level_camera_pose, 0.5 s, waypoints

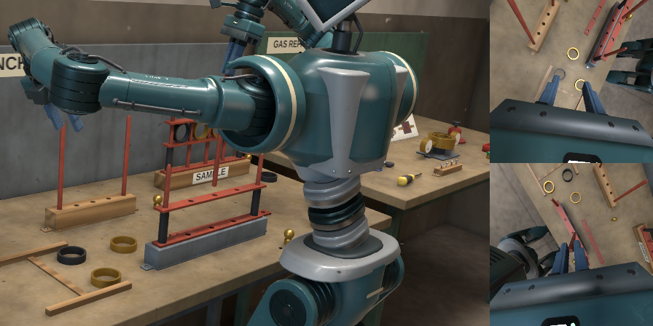R -10 249 1558, -23 96 -13, -52 -1 86, 11. L -335 377 1387, 32 89 32, 87 -14 -47, 44. Base. Camera 700, 3 29 96, 99 -12 0
R498562639477596487448499586011 L416594597532589532587486453044 B500500500

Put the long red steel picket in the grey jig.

R498564637477596487446499584000
